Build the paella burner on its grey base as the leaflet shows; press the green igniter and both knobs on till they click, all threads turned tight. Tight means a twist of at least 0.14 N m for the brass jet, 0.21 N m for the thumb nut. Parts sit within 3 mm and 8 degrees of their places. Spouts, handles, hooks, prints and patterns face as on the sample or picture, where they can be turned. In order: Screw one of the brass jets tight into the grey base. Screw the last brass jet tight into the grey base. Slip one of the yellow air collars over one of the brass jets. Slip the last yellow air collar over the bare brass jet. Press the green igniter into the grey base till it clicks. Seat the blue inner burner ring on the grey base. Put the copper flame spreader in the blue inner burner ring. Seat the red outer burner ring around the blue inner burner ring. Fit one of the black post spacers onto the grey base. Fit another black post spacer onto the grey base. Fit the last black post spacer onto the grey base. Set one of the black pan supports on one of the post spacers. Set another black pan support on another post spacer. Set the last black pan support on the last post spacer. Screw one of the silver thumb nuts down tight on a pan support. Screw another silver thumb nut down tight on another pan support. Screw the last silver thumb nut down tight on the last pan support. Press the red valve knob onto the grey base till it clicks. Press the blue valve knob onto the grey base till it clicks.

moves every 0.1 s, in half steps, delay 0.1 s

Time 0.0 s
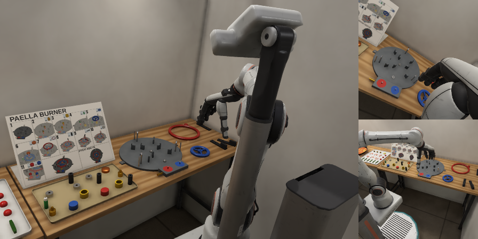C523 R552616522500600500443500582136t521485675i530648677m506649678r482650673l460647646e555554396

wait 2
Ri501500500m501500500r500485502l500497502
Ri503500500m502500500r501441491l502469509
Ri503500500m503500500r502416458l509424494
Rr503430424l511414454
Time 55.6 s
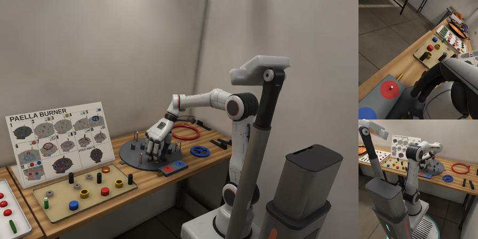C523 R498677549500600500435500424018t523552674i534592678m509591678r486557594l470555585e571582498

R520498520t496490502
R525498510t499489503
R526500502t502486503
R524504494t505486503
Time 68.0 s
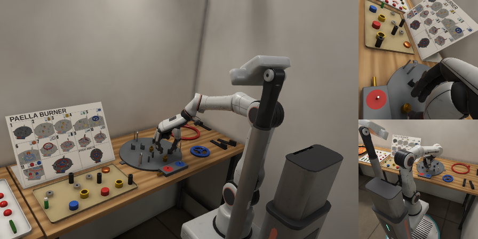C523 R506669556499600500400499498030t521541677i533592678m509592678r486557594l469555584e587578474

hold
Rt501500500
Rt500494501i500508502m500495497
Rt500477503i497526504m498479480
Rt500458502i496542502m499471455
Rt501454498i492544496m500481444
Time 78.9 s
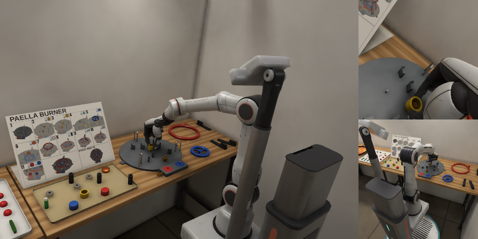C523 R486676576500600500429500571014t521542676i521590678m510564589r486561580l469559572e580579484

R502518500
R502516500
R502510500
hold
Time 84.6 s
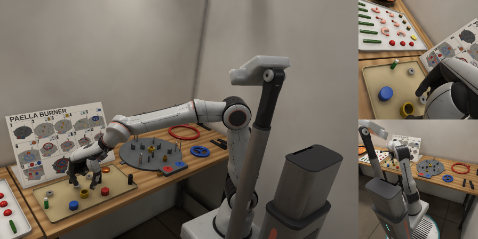C523 R427673477499600500402499519028t521532676i522601678m509561605r486557594l470556584e562581477

R502540502t500501500i499499500
R502540500t500506500i499493500
R502530500t500512500i500488500
R502514500t500512500i501487500
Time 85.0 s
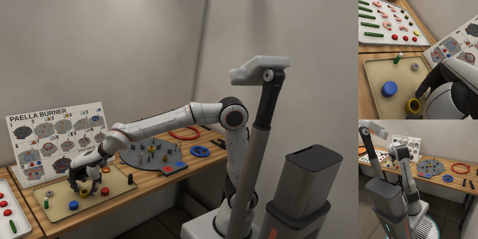C523 R427681477500600500402500519023t521535677i521597679m509561605r486557594l470556584e559582477

Rt500509500i500493499
Rt500502499i500494498
Rt501510497i502486496m500500497r500500496l501500497
Rt502519494i504478493m500499495l501501496
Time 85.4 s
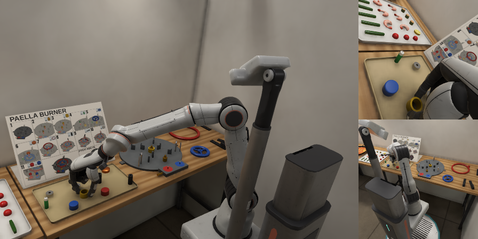C523 R427682477499600500402499519015t521540677i521591678m509562605r486557594l470556584e559582477

Rt503522493i504478493r500500496
Rt502523493i503478493m500500495r500500496l501501496
Ri503477493m500500495r500500496
Rr500500496l500501497
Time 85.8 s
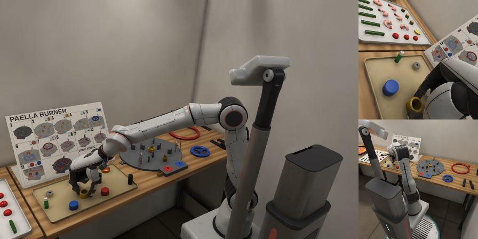C523 R427682477499600500402499519013t521541676i522589678m509561598r486557587l470557578e559582477

Rm500500496r499501496l500501497
Rm500500496r499501496l500501497
hold
Rm500501496r500501497l500501497
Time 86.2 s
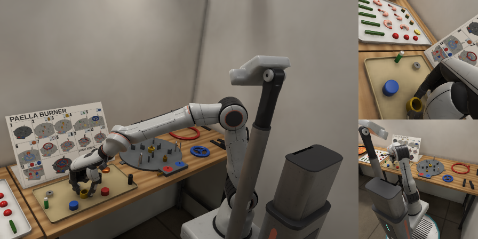C523 R427682477499600500402499519013t521541676i522589678m509561594r486558583l470558575e559582477

R502498502
hold
Rm500502498r500502498l500501499
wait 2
R502486502r499502499
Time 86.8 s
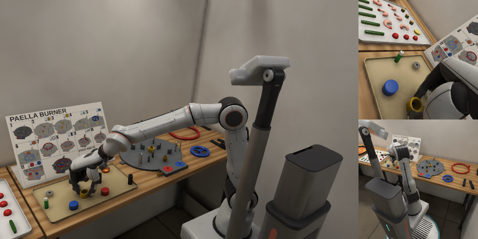C523 R427682477499600500402499519014t521541676i522589678m509564589r486560580l469560572e559582477

R502474502
R502450500
R504434502
R513422513
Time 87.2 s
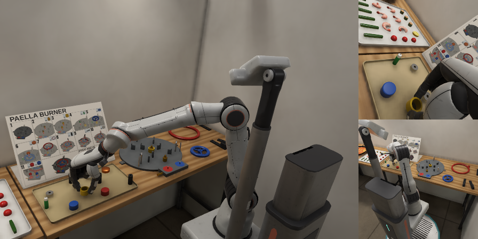C523 R427677477499600500402499519014t521541676i522589678m509564589r485561579l469560572e560582477

R526424526
R544442546
R562466563
R573486572
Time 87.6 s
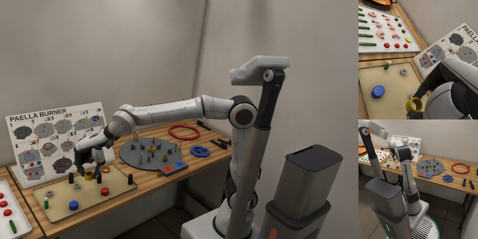C523 R434661485499600500402499519014t521541676i522589678m509564589r485561579l469560572e573579479

R575494575
R575500575
R575500575
R575500575
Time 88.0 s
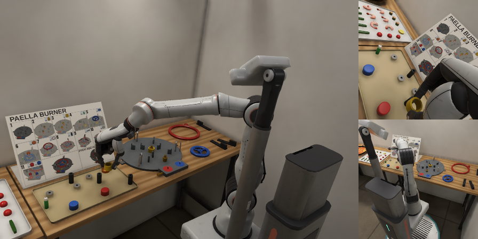C523 R450660500498600500402498519014t521541676i522589678m509564589r485561579l469560572e586578478

R575500577502498498500
R577502577
R577502575
R577500577
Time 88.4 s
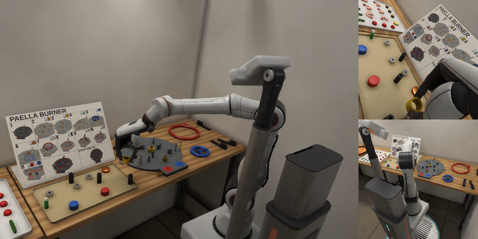C523 R466660516498600500402498518014t521541676i522589678m509564589r485561579l469560572e595579473

R575500577
R575500577
R575500575500500496500
R577500577
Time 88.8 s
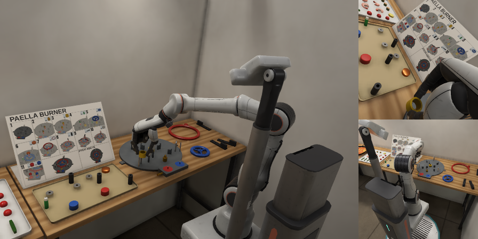C523 R483660533498600500402498517014t521541676i522589678m509564589r485561579l469560572e597580467

R575502575
R573504576
R569506572
R555522557
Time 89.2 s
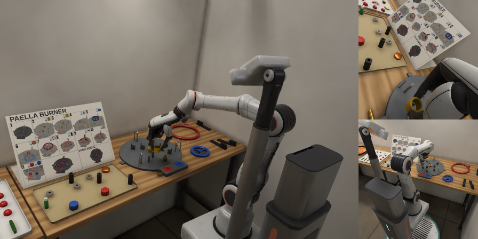C523 R499660549498600500402498517014t521541676i522589678m509564589r485561579l469560572e593579466

R536538537
R520542520
R509528507
R504514502
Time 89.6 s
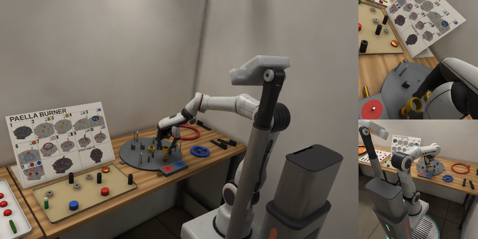C523 R505666555499600499402499517014t521541676i522589678m509564589r485561579l469560572e591579468

hold
R500500498
hold
hold
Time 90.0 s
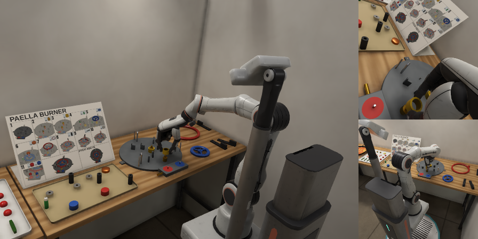C523 R505668555499600500402499518014t521541676i522589678m509564589r485561579l469560572e590579469

hold
R502508500
R502518500502500502500
R502524500
R500522498
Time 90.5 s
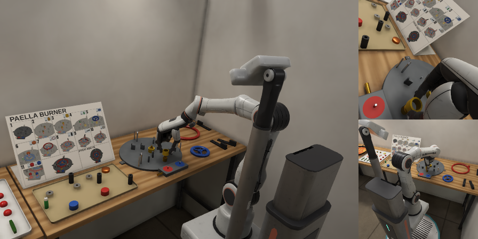C523 R505671555499600501402499517014t521541676i522589678m509564589r485561579l469560572e590579469

R500520498
R500514500
hold
R502500500
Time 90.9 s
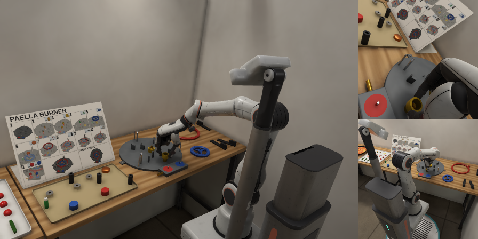C523 R505675555499600501402499517014t521541676i522589678m509564589r485561579l469560572e590579470

hold
hold
R502506500
R502514500
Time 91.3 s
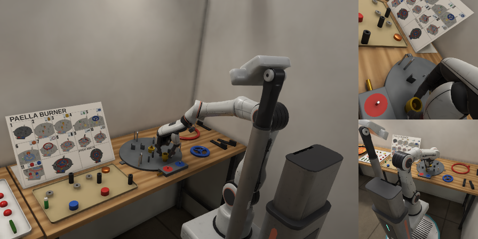C523 R505675555499600501402499518014t521541676i522589678m509564589r485561579l469560572e590579469

R500518500
R500518500
R500514500
R502510500
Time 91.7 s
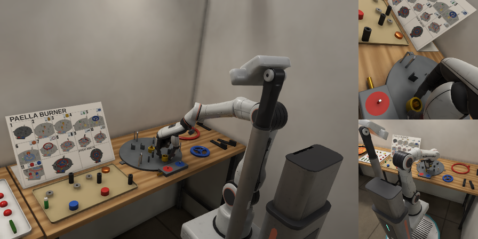C523 R505679555499600501402499518014t521541676i522589678m509564589r485561579l469560572e589579471

R502506500
hold
hold
hold
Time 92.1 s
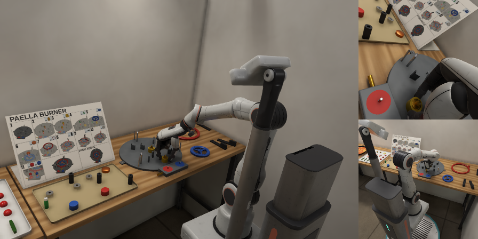C523 R505680555499600501402499518014t521541676i522589678m509564589r485561579l469560572e589579471

hold
hold
R500500500
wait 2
Rt502517496i502483495
R500498500t501506499i501494499
Rt500499500i500501500
Rt500499500i500501500
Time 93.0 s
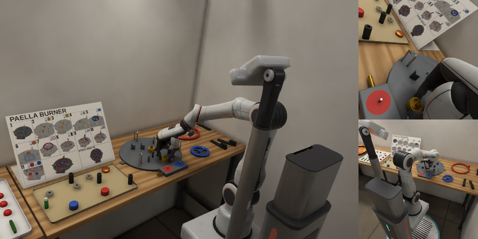C523 R505680555499600501402499518015t522540677i522590679m509564589r485561579l469560572e589579471

Rt500498500i500502500
Rt500498500i500502500
Rt500495500i500507500m500499502r500499502l500499502
Rt500493500i500508500m500501505l500500504
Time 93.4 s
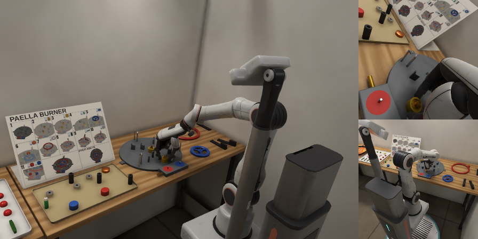C523 R505680555499600501402499518019t522538677i522593679m509564589r485561579l469560572e589579471

Rt500496500i500506499m500499506r500497508l500498505
Rt500499500i500502499m500500508r500498505l502497508
R502498500t500501500m499500508r500498509l501498505
R502488500m499500508r500499507l500500504
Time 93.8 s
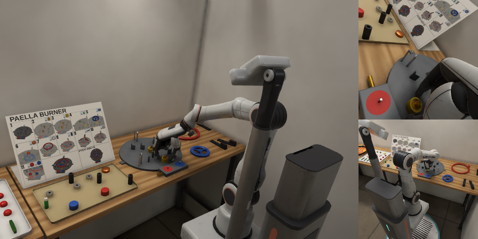C523 R505680555499600501402499518027t521533677i522600678m509563599r486558587l469557581e589579471

R502474500m500500503r500499506l500500502
R498452496i499499500m500500502l501500502
R491432493m500499502
R474428476l501499501
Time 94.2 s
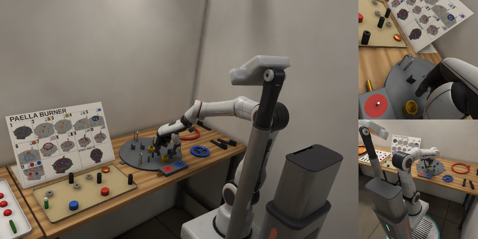C523 R505672555498600501402498518027t521533677i522600678m509563602r486557593l469557583e590579469

R456440458m500499502
R438462439m500500502l500499501
R427484430
R421496427
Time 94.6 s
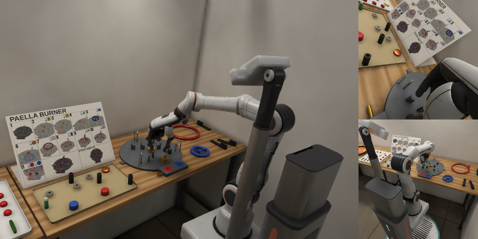C523 R494662545499600501402499518026t521533677i521600678m509562605r486557594l469556584e594579466

R419498425t500503500i500498500l501500501
R421500425t500505500i500496500
R423500427t500505500i500495500
R421500425i500495500
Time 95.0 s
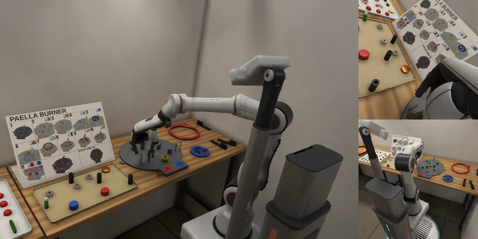C523 R477661529500600501402500518022t522537677i521598678m509562605r486557594l470556585e595579470

R423500427t500503499m500500499
R423500427498502502500t500510498i501490498m500500497r500501497l500500497
R421500425t500503499i500496499m499500500r500501500l500500499
R421500425t500508498i501490497m500500498r500500497l500500498
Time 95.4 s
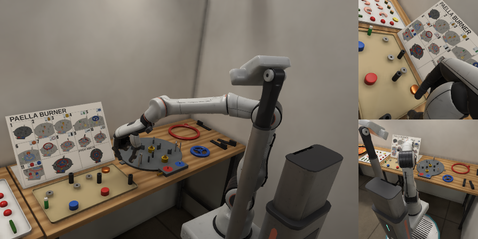C523 R459661513500600501402500519011t522544675i522590677m509562603r486557592l470556583e590578476

R421500425t500494501i499505501m500500502r500500502l501500502
R421500427
R421500427r500500502
R421500425
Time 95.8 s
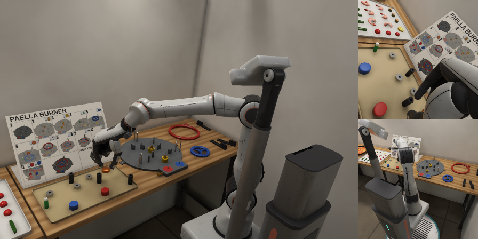C523 R442661497500600501402500519015t522540676i522593678m509562605r486557594l470556584e578579479

R423500427
R423500429
R423500429
R421500427498502502500
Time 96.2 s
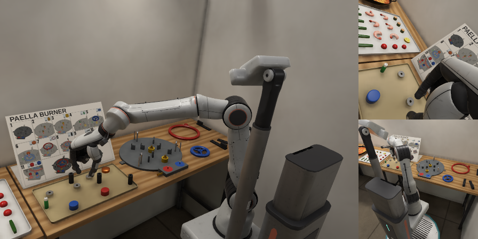C523 R422661478500600501402500519017t522539676i522593678m509562605r486557594l470556585e558582478

R423500429m499500500
R423498427
R425502431
R436518442
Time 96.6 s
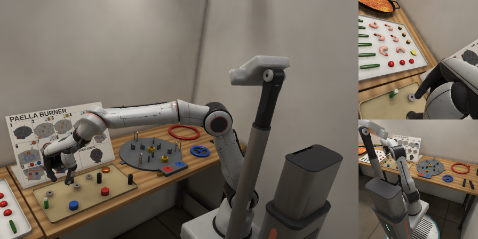C523 R405662463501600501402500520017t522539676i522593678m508562605r486557594l470556585e541590473

R456532458i501500500
R478532478
R493526493m499500500
R500514502
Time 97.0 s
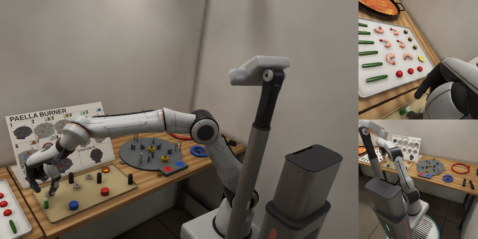C523 R398668456500600501402500519017t522539676i523593678m508562605r486557594l470556585e534595470

hold
Rm499500500
R504498502
R504500502i500501500
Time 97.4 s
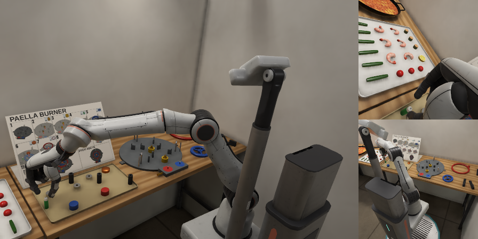C523 R398669457500600500402500519017t522539676i523593678m507562606r486557594l470556585e534595470

R504508502
R504520502t500502500i501499500
R504534502t500504500i501498500m499500500
R504542502
